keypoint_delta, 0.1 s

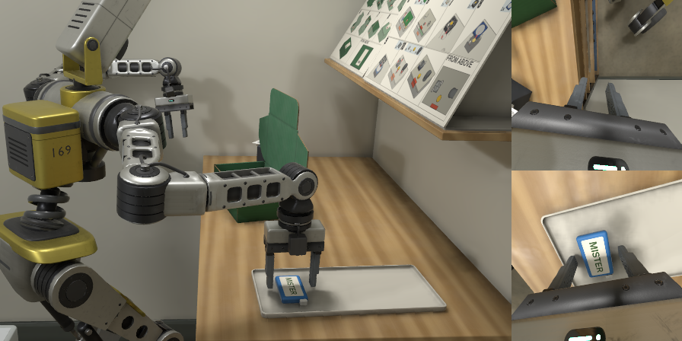R 90 548 975, 0 100 0, 99 0 13, 75. L -231 447 1699, 13 98 -17, -97 16 18, 35. Base. Camera 1356, 1 31 95, 100 -3 0

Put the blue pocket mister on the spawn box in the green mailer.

R500506500500500499500500499 L500500500
